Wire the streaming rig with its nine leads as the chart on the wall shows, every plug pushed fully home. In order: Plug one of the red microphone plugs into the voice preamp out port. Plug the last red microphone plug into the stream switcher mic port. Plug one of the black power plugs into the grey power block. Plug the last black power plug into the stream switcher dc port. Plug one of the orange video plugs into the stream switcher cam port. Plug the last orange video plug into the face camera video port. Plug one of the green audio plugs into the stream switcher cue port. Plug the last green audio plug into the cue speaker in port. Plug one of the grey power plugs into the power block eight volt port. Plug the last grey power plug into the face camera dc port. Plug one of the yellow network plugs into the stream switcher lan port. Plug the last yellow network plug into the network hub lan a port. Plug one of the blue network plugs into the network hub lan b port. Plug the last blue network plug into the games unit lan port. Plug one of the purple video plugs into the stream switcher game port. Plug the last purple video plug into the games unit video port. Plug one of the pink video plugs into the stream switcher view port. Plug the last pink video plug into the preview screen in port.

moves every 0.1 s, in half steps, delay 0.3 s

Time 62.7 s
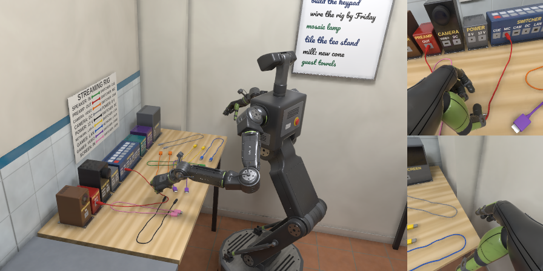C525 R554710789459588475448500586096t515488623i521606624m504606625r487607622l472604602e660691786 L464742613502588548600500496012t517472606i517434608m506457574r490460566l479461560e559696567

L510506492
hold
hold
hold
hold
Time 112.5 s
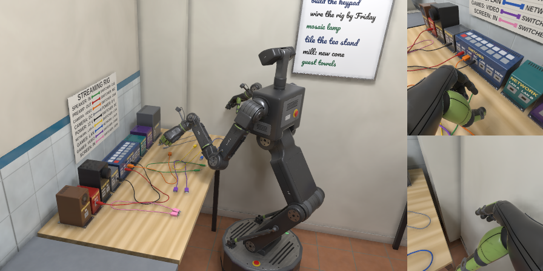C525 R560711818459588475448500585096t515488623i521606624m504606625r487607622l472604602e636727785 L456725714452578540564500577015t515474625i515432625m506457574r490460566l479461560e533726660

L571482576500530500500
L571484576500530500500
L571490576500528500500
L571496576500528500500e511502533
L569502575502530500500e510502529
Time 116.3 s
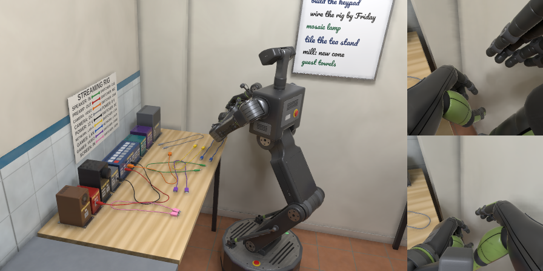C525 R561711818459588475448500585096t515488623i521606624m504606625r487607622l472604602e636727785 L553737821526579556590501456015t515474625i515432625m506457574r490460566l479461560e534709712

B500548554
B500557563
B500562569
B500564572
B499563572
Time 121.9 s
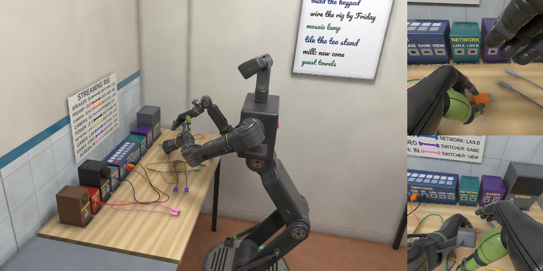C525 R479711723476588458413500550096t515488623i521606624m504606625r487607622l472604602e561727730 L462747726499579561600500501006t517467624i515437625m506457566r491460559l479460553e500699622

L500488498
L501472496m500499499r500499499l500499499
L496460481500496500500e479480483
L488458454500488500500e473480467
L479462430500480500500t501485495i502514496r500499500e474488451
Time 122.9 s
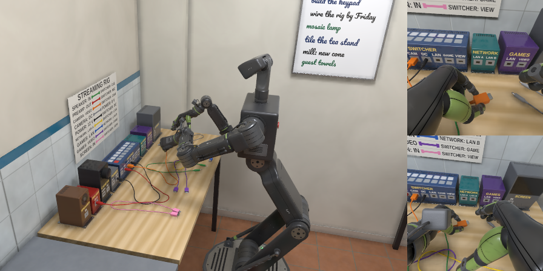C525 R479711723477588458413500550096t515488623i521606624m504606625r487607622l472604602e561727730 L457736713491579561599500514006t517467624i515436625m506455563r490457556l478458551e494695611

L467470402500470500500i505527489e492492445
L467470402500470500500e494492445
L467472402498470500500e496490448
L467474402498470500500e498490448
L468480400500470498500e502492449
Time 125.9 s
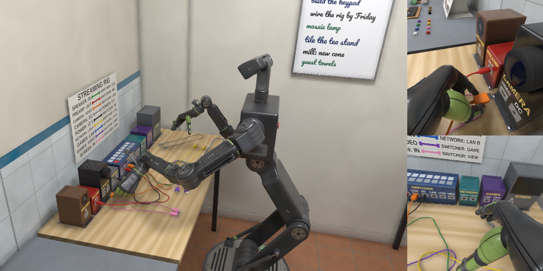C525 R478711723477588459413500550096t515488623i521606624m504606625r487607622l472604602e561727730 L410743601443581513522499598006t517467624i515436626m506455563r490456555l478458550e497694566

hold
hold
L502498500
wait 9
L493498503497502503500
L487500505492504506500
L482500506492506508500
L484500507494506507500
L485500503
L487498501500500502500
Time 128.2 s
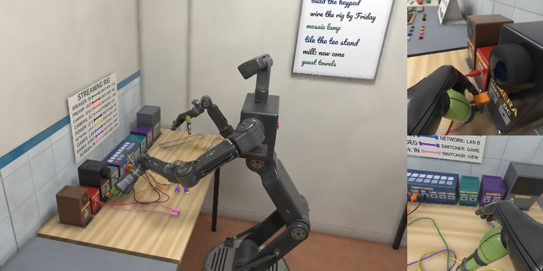C525 R479711723477588459413500550096t515488623i521606624m504606625r487607622l472604602e561727730 L404744602439579511525506597006t517467624i515436625m506455563r490456555l478458550e495695571

L498504500502498500500t501482494i504520493
L496502501504492499500t501479493i504522492
L493496503507486497500t502476491i504524491
L495494503506490499500t504474490i504526489
Lt505472489i504528488
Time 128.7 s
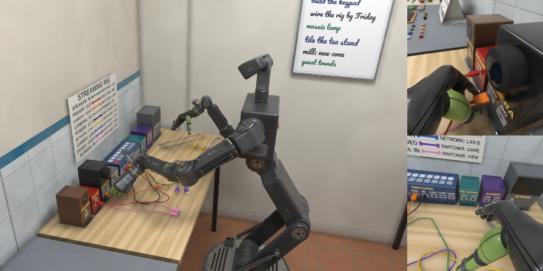C525 R479711723477588459413500550096t515488623i521606624m504606625r487607622l472604602e561727730 L403744602439579511523504597006t516467624i516437625m506455563r490456555l478458550e495695573

L498498501t506473489
L498498501
hold
Lt507470487i505530486
L495496505498504501500t507468486i505532485
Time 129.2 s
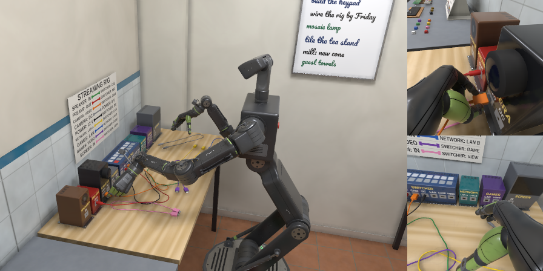C525 R479711723477588459413500550096t515488623i521606624m504606625r487607622l472604602e561727730 L402744603439579509516501599005t514466624i516437625m506455563r490456555l478458550e494695576

L490496506498506501500t508468485
L488496507
L488496509502498500500
L485496511504496501500
L483496512506494501500
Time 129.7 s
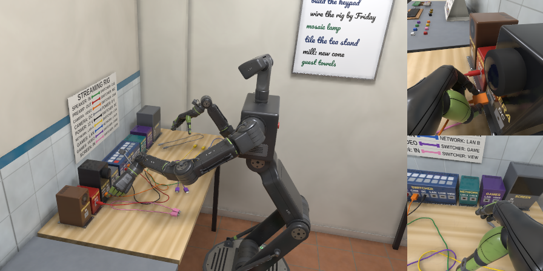C525 R479711723476588459413500550096t515488623i521606624m504606625r487607622l472604602e561727730 L402744603439579509518502598005t514466624i516437625m506455563r490456555l478458550e494695576

L483496512506494501500
L485498511504496499500t505469485
L487496513504498501500
L489496514
hold
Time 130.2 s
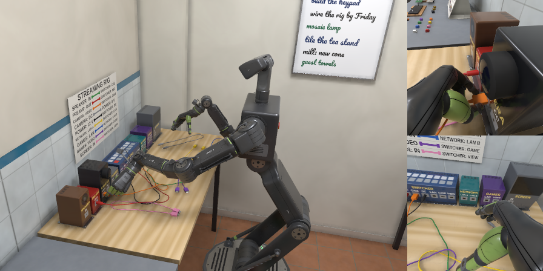C525 R479710723476588459413500550096t515488623i521606624m504606625r487607622l472604602e561727730 L400744603439579508513499599004t513465624i516436625m506455563r490456555l478458550e492694580

L492500508501504502500t509471487
L494500507500506510500e500498492
L497500503500508516500
L498502501501508521500
L500502500502508519500
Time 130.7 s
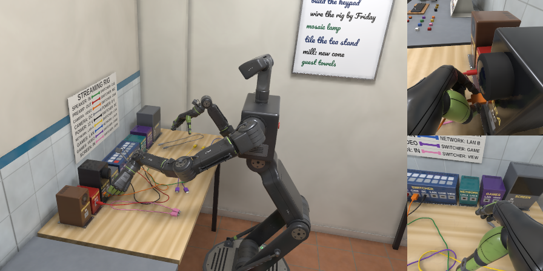C525 R479710723476588459413500550096t515488623i521606624m504606625r487607622l472604602e561727730 L400744604439579508511498599003t511463623i516434626m506455563r490456555l478458550e492694581

L498500501501506513500
hold
hold
Lt506477491i504527490
Lt502492498i501510498
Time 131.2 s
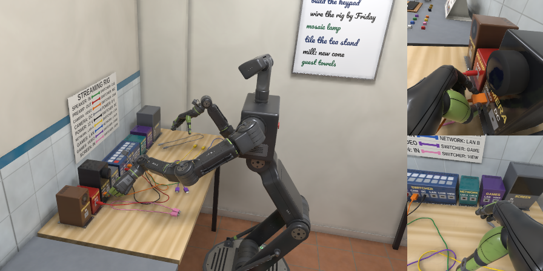C525 R479711723476588459413500550096t515488623i521606624m504606625r487607622l472604602e561727730 L400744604429570511516500599004t513464623i516435626m506455563r490456555l478458550e494696576

Lt500501500i499499500
Lt499503500i495497500
Lt501505500i499495500
Lt502509500i499496499m500501505r500502504l500502504
Li499497499m500501506l501503504
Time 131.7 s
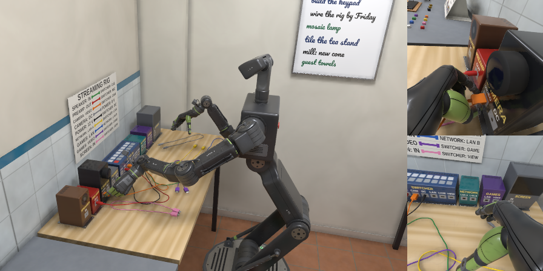C525 R479711723477588459413500550096t515488623i521606624m504606625r487607622l472604602e561727730 L400744604429569512516500599007t512466624i517433626m506455563r490456555l478458550e495696576

Li499502499m500500506r500502506l500501504
L505494497t501501501m500500506r500501503l500500502
L507482497m500500505l500500502
L513466497m500501504r500500502
L526456494m500500502l500500502
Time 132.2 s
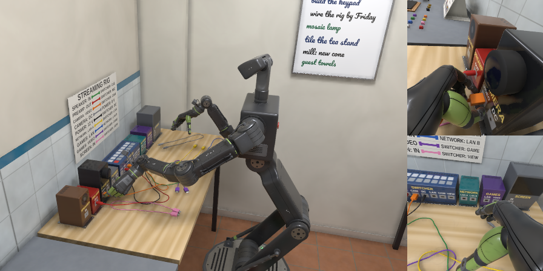C525 R479711723476588459413500550096t515488623i521606624m504606625r487607622l472604602e561727730 L400744604429569512516500599017t514475624i515430625m506456569r490459561l478460555e494696576

L543456490r500500502
L560464487r500500502l500500502
L572470484r500500502e520494447
L576476483l501500501e522494448
L573482484r500501501l501500501e523496454
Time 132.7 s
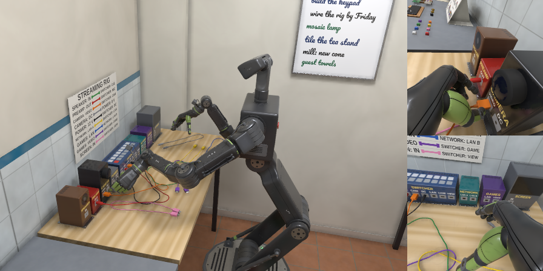C525 R478711723477588459413500550096t515488623i521606624m504606625r487607622l472604602e561727730 L407735602429569512516500599015t515474625i515431625m506456574r490459564l478460557e496695569

L560486487r500501501
L542490489498500500500l500501501
L522494495
hold
hold
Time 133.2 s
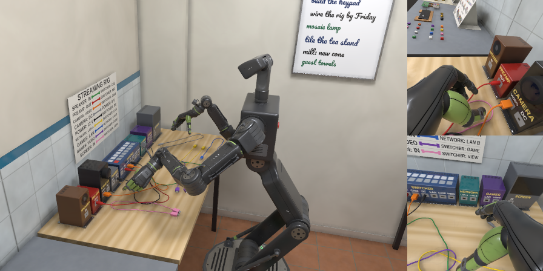C525 R479711723477588459413500550096t515488623i521606624m504606625r487607622l472604602e561727730 L424730598429569512517500599016t515474625i515431625m506456574r490460566l479460559e502693555

hold
hold
hold
L503498503
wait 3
Lt500501500i499499501
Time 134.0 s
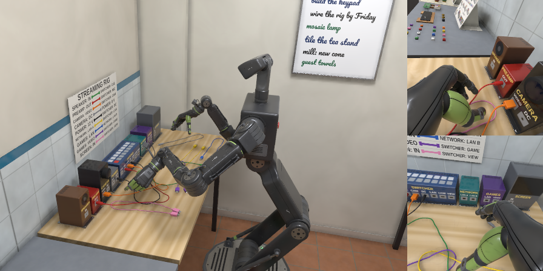C525 R479711723476588459413500550096t515488623i521606624m504606625r487607622l472604602e561727730 L426730598429569511516501599016t515474625i515431625m506456574r490460566l478461560e503694554

Lt500509501i499489502
Lt500522501i499476501
Lt500532499i500469498
Lt501529497i501475496
hold
hold
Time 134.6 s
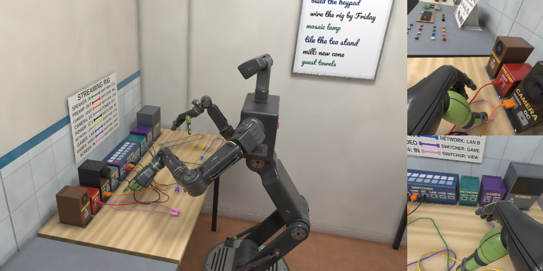C525 R479711723477588459413500550096t515488623i521606624m504606625r487607622l472604602e561727730 L426730598429569511516501599039t515489626i514414627m506456574r490460566l478461560e503694554

hold
Lt500501500
hold
hold
hold
hold
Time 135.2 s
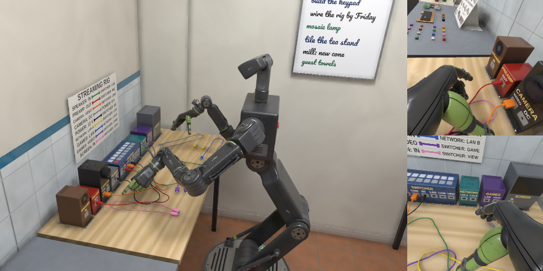C525 R479711723477588459413500550096t515488623i521606624m504606625r487607622l472604602e561727730 L426730598429569511516501599072t515512623i515395623m506456574r490460566l478461560e503694554

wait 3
L505504497499498496500t500488501i500517500
L507512496498494489500i500519496
L510520492498492483500t500487501i500517492
L513528489499490477500t500491497i501513485
L513534487498488473500t500489490i501511488
L515538487499488471500t500487483i501510493
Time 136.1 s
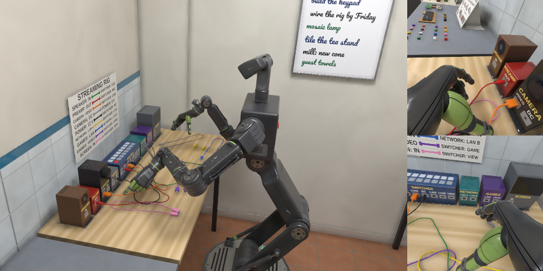C525 R479711723477588459413500550096t515488623i521606624m504606625r487607622l472604602e561727730 L427731598431572510515501599055t515503624i515410623m506456574r490460566l478461560e503694555

L515536487499490471500i501509498
L513534489500490475500t500490491i501512499e491500514
L511526490500492482500t501490497i500505500
L508516494499494487500t502490499i501505500
L505506497499498494500t501491500
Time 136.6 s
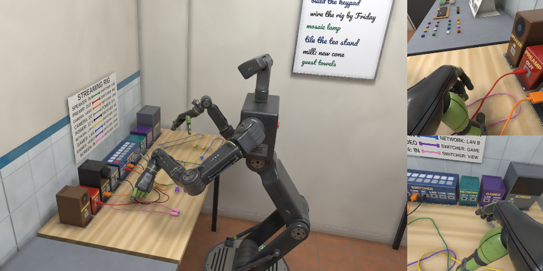C525 R478711723477588459413500550096t515488623i521606624m504606625r487607622l472604602e561727730 L430741594450587503505500600028t516485609i517428608m506456574r490460566l478461560e502696559

Lt501493500
Lt500502499i500502499
Lt500497498i501508497m500500498r500499498l501499498
L502498499t500499500i499500500m500500501r499500500l501500500
L507508496500506500500m500500501r500500501
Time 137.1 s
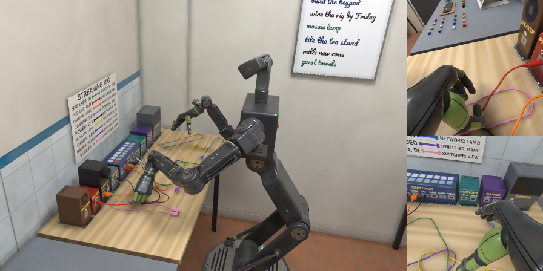C525 R478711723476588459413500550096t515488623i521606624m504606625r487607622l472604602e561727730 L432746592459591500500500600010t517471607i518436608m506456574r490460566l478461560e500696560

L512520491500510500500t500499501i499496502r500500501
L518530486500514500500
L520532484500516500500
L517532488500514500500
L510528492500510500500
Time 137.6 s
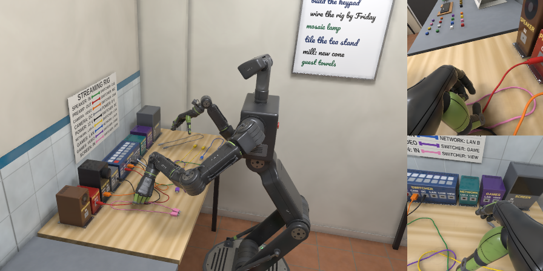C525 R478711723477588459413500550096t515488623i521606624m504606625r487607622l472604602e561727730 L433748592459591502504500600008t517470606i518437608m506456574r490460566l479461559e502696559

L505524497
L502520499
hold
hold
hold
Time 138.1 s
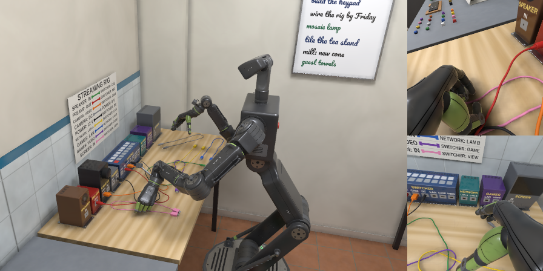C525 R479711723477588459413500550096t515488623i521606624m504606625r487607622l472604602e561727730 L436757589460591506514500599007t517469607i518437608m506456574r490460566l479461559e506698554

Lt500495500i500505500
hold
Li501505500
Li501505500
Li501505500
L502502500t500502500i500505500
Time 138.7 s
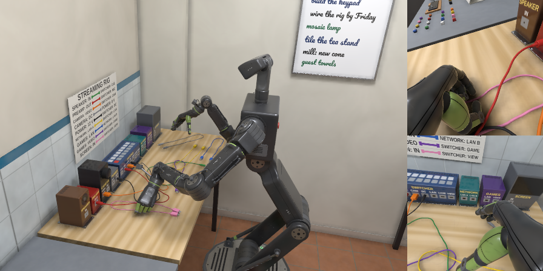C525 R479711723477588459413500550096t515488623i521606624m504606625r487607622l472604602e561727730 L436758589460591506514500599002t518466606i518440608m506456574r490460566l479461559e506699554

Lt500504500i500504500
Lt500498499i500502499m500500499r500500499
Lt500493497i501505497m500500497r500500497l500500498
Lt501490496i502507496
Lm500500497r500500497l501500497
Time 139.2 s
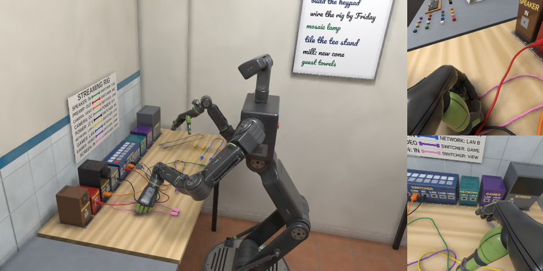C525 R479711723477588459413500550096t515488623i521606624m504606625r487607622l472604602e561727730 L436758589460591506514500599000t518466606i519448607m507456574r490460566l479461559e506699554

L502500500t500492496i500507496m500500497r500500497
Lt499491496m500500497r500500497l501499497
Li497505497m500500497r500500497
Lm500500497r500500497l500500498
L502496500i498506497m500500497l500500498
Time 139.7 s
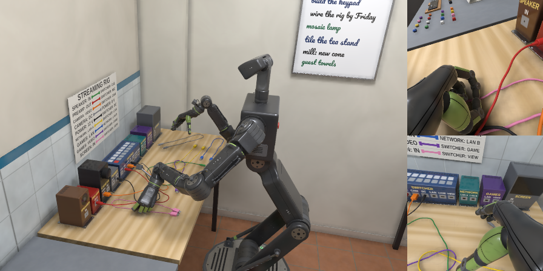C525 R479711723477588459413500550096t515488623i521606624m504606625r487607622l472604602e561727730 L436758589460591506514500599000t520462605i524451606m507456570r490460562l480461556e506699554

L504492499i500508495m500500497r500499497l500500498
L502486499t501491495m500500497l500499498
L500480500t500492496i500507496m500499498
L502480500t500495498i499505498m500499498r499499499l500499499
L502482500i499504498m500499499r499498499l500499499
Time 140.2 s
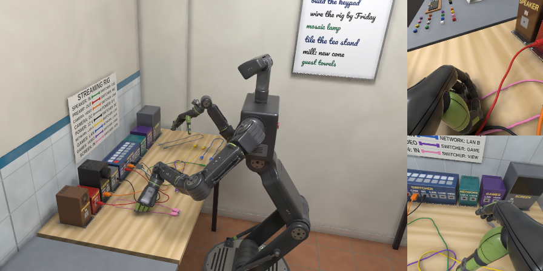C525 R478711723477588459413500550096t515488623i521606624m504606625r487607622l472604602e561727730 L437757589460591506514500599000t518462606i521449607m507456565r491460558l479460553e506699554

L500486500
L500490500m500500501r500499500l500499500
hold
hold
hold
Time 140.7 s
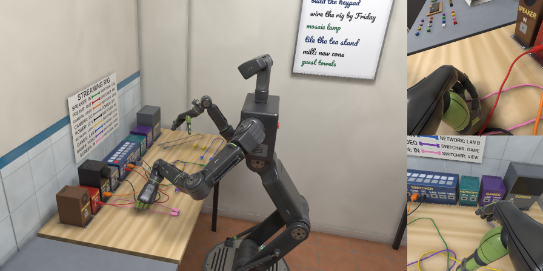C525 R479711723477588459413500550096t515488623i521606624m504606625r487607622l472604602e561727730 L436754589460591506514500599000t517462607i520449608m507455563r490458556l478459551e506698553

L504494484e500490490
L504490466500498500500e505482477
L503488453
L503488451500498500500
L503488449500496502500
L506488448
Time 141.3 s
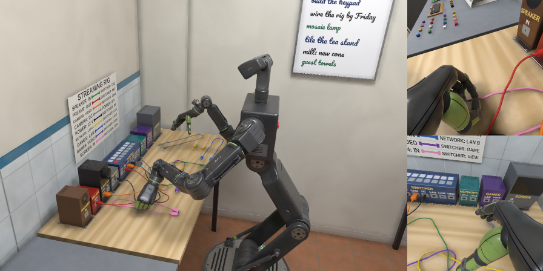C525 R478711723477588459413500550096t515488623i521606624m504606625r487607622l472604602e561727730 L437753586460591506514500599000t517462607i520449608m507455564r490457556l478458551e507696551

L508490448500498500500
L510490449498498500500
L510490447500498500500
L511492445500496500500
L513492445
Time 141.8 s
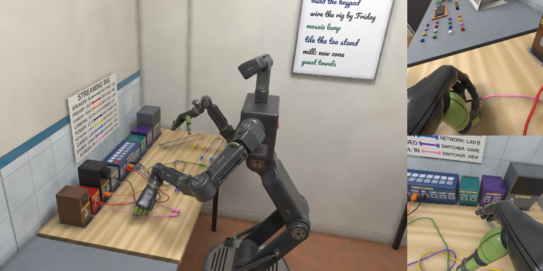C525 R479711723477588459413500550096t515488623i521606624m504606625r487607622l472604602e561727730 L437750572459591505511500599000t517462607i520449608m507455564r490457556l478458551e512692542

L514492448
L514492448500498500500e521470470
L515494446
L515492446500496500500
L515492446
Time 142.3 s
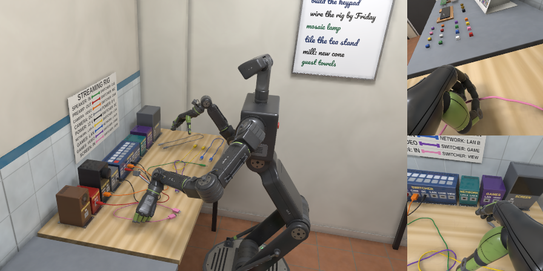C525 R478711723477588459413500550096t515488623i521606624m504606625r487607622l472604602e561727730 L440749557459591504509500600000t517462607i520449608m507455564r490457556l478458551e518686534

L515492446
L515492446500498502500
L515492446
L515492446498496500500
L515494446
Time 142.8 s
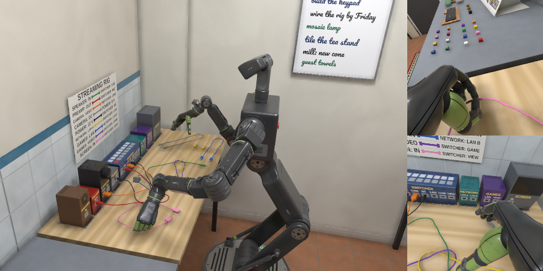C525 R478711723477588459413500550096t515488623i521606624m504606625r487607622l472604602e561727730 L443747543459591503507500600000t517462607i520449608m507455564r490457556l478458551e525679527

L514494450500498500500
L513492454
L511492463500498500500
L507494479
L503496495
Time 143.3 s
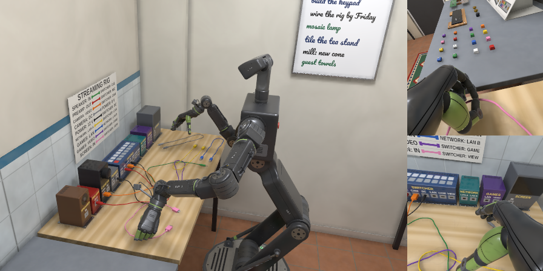C525 R478711723477588459413500550096t515488623i521606624m504606625r487607622l472604602e561727730 L447746528459591502505500600000t517462607i520449608m507455564r490457556l478458551e531673522

hold
hold
hold
hold
L503496503
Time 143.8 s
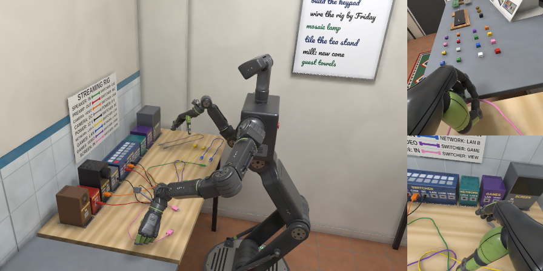C525 R478711723477588459413500550096t515488623i521606624m504606625r487607622l472604602e561727730 L448746523459591501504500600000t517462607i520449608m507455564r490457556l478458551e532671521

hold
L501496502
hold
hold
L503496488
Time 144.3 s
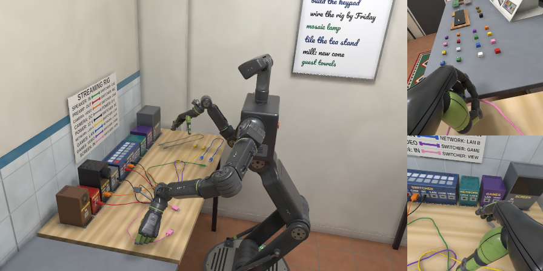C525 R478711723477588459413500550096t515488623i521606624m504606625r487607622l472604602e561727730 L448746523459591501504500600000t517462607i520449608m507455564r490457556l478458551e532671521

L503494476
L503492468
L503490468
L504490466
L503492468
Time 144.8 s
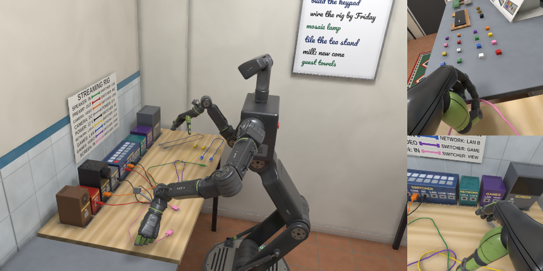C525 R478711723477588459413500550096t515488623i521606624m504606625r487607622l472604602e561727730 L448746520459591501504500600000t517462607i520449608m507455564r490457556l478458551e533670520

L502492466
L501492467
L503492470
L504492474
L504494484
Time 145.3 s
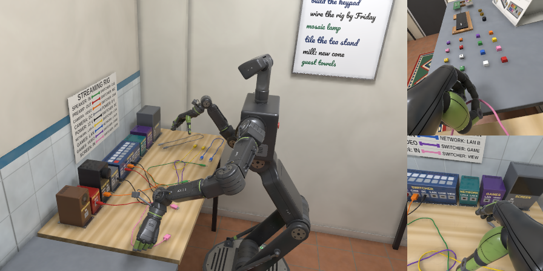C525 R478711723477588459413500550096t515488623i521606624m504606625r487607622l472604602e561727730 L448744511459591501504500600000t517462607i520449608m507455564r490457556l478458551e535667519

hold
hold
hold
hold
L502504517
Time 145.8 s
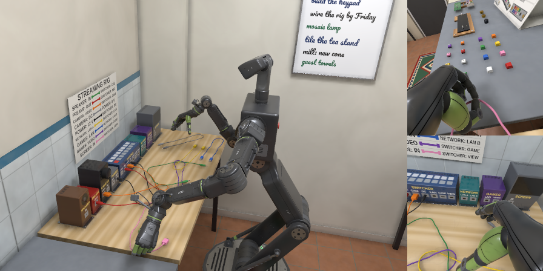C525 R478711723477588459413500550096t515488623i521606624m504606625r487607622l472604602e561727730 L449743506459591501504500600000t517462607i520449608m507455564r490457556l478458551e536665518

L503510531
L505514542
L505516542
L504518544
L505518542
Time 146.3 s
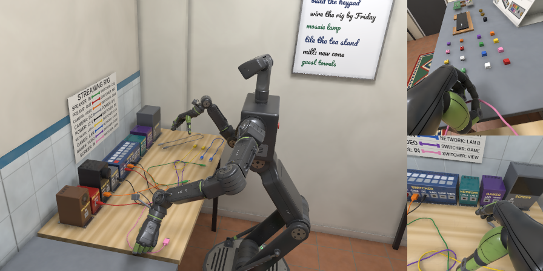C525 R478711723477588459413500550096t515488623i521606624m504606625r487607622l472604602e561727730 L449745510459591501504500600000t517462607i520449608m507455564r490457556l478458551e536667519

L505518540
L504518534
L503520530
L503522523
L504524517e492512506
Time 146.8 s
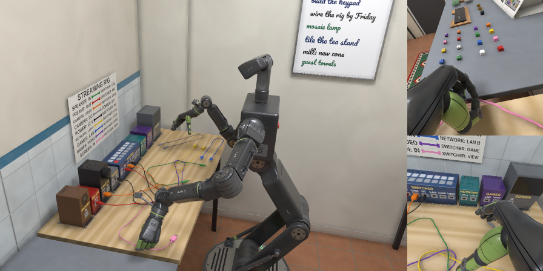C525 R478711723477588459413500550096t515488623i521606624m504606625r487607622l472604602e561727730 L449751521459591501504500600000t517462607i520449608m507455564r490457556l478458551e533672521

L505520513e490506506
L504510509e495504503
hold
hold
hold
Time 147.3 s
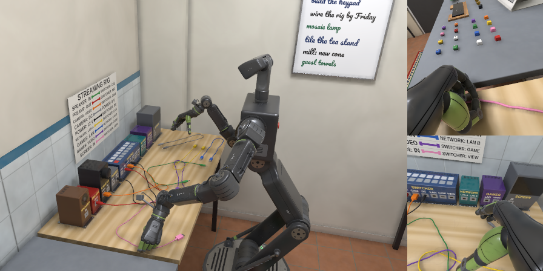C525 R478711723477588459413500550096t515488623i521606624m504606625r487607622l472604602e561727730 L450757526459591501504500600000t517462607i520449608m507455564r490457556l478458551e530676523

hold
Lt500499498i499499498m500501502r500501502l500501501
Lt500506500i498490500m500501507r500501504l501502505
Lt500511500i498484500m500501509r500501506l501502507
Lt500511502i498486501r500501504l500501504
Lt500507501m500500504
Lt500502500r500500502l500500502
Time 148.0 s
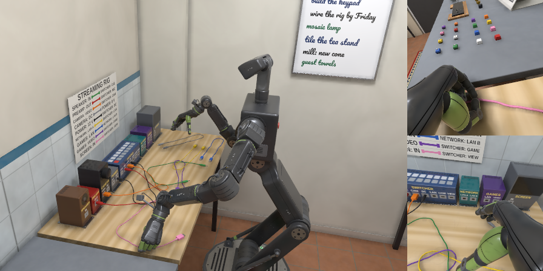C525 R478711723477588459413500550096t515488623i521606624m504606625r487607622l472604602e561727730 L450757526459591501504500600000t517463606i519447607m507456566r490458558l478459553e530676523

Lt500501499r500500502
Lr500500502
L503492505r500500502
L504486509
L503478513r500501501
L503476513
